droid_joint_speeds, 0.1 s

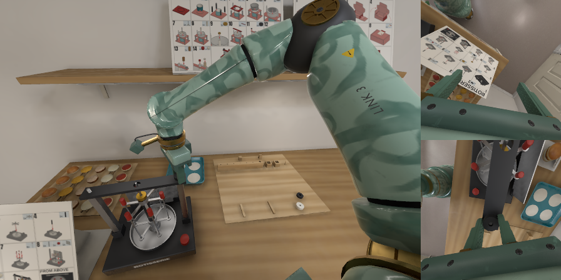R joints 132 13 -132 101 149 -69 161, 421 -74 1212, -1 0 -100, 99 17 -1, 28. L joints 118 58 -94 41 145 -148 43, 449 601 1352, 0 0 -100, -1 100 0, 110. Torso joints 486. Base. Head -25 34. Camera 107 -37 1544, 76 -35 -55, -42 -91 0

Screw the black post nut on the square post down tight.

[-0.03, -0.01, -0.01, -0.02, -0.01, 0.02, 0.02, 1.00, 0.00, 0.00, 0.00, 0.00, 0.00, 0.00, 0.00, 0.00, 0.000, 0.000, 0.000, 0.00, 0.00, 0.00]
